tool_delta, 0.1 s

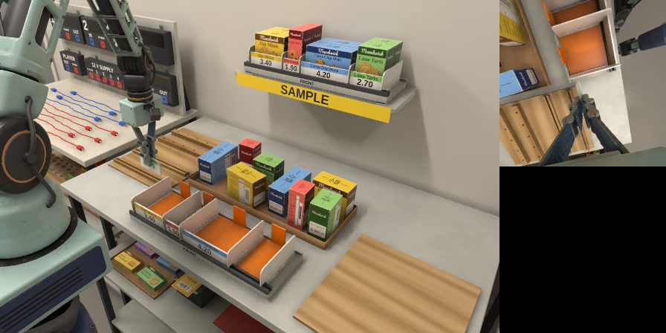R -288 531 912, -3 100 2, -61 0 -80, 3. Base. Camera 665, 0 52 85, 100 1 0

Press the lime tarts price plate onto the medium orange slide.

R557515492500500499497 B500500500
